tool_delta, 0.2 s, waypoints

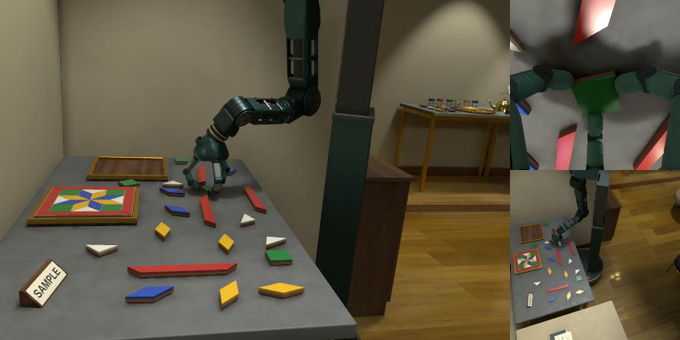R -101 411 1241, 0 100 0, 99 0 -12, 48, tips 0 -34 142, 27 16 137, -28 16 138. Base. Camera 419, 2 27 96, 100 -7 0

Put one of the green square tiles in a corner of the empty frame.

R500500500500500500485t500509495i493495496m509494495 B500500500
